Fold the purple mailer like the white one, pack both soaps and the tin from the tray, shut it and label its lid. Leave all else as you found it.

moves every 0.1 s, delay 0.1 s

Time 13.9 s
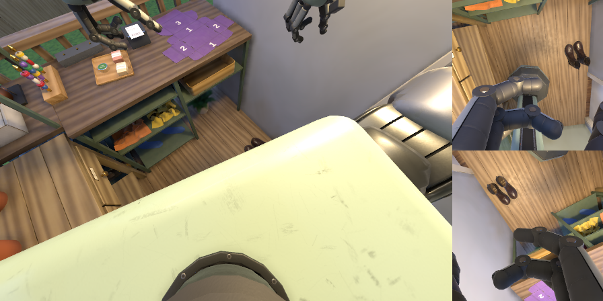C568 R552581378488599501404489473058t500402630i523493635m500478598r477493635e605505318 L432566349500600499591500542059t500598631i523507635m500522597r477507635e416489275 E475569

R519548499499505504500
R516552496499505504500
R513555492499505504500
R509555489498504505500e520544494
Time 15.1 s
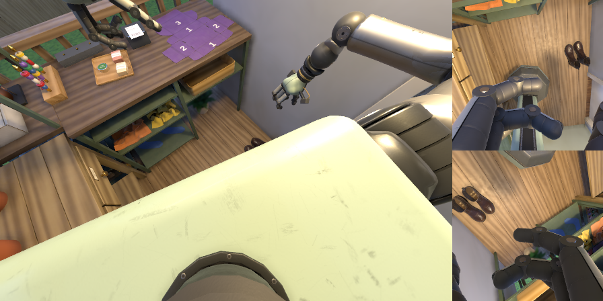C568 R553643363462592491412462471059t500402630i523493635m500478598r477493635e623562313 L432565350500600499591500542059t500598631i523507635m500522597r477507635e415489275 E475569

R470516489502482508500e490517510
R467515489501481508500e487518512
R466513489502481507500e485516515
R465511490503480507500e483512517
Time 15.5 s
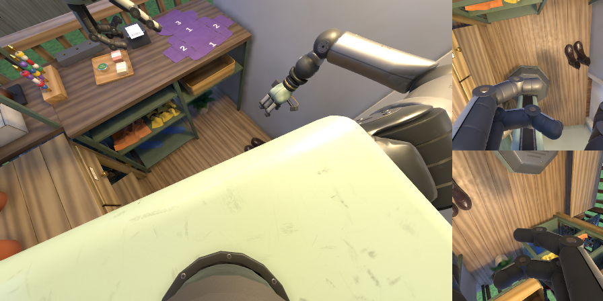C568 R539650358455588481428453449059t500402630i523493635m500478598r477493635e618572318 L432565350500600499591500542059t500598631i523507635m500522597r477507635e416489275 E475569

R464509490504479507500e481510519
R465507490505478507500e480507520
R467506490505478506500e478504522
R469504492505478505500e477501522
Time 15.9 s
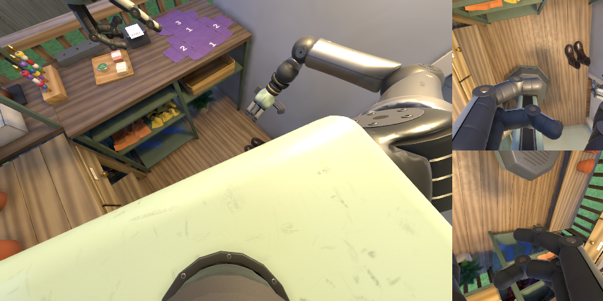C568 R524654353454584472454450427058t500402630i523493635m500478598r477493635e610578326 L432565349500600499591500542059t500598631i523507635m500522597r477507635e416489275 E475569

R472503493506477504500e476498522
R474502494507477503500e475494523
R478500495507478502500e476490522
R481500497507478502500e476488521
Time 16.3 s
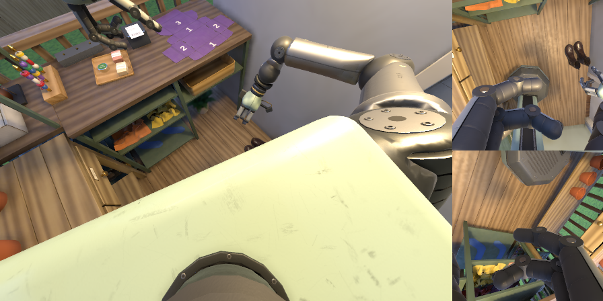C568 R511655350460584464486455412059t500402630i523493635m500478598r477493635e599578336 L432565349500600499591500542059t500598631i523507635m500522597r477507635e416489275 E475569

R485499499507478501500e476485520
R489498501507479500500e477482518
R492498503508480499500e478480517
R494498506508481499500e478478516
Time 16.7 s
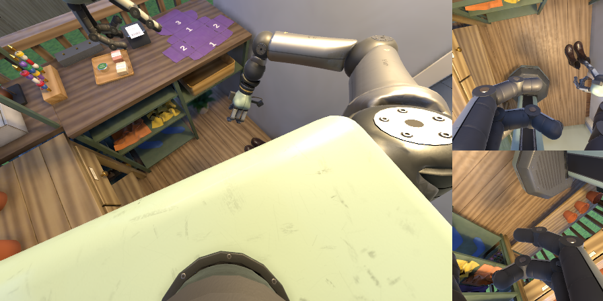C568 R505654350471588461517465408059t500402630i523493635m500478598r477493635e588573344 L432565349500600499591500542059t500598631i523507635m500522597r477507635e416489275 E475569

R497496508507482498500e479477514
R500495509507482497500e480477512
R503495511507483497500e483477510
R505494513507485496500e484475508
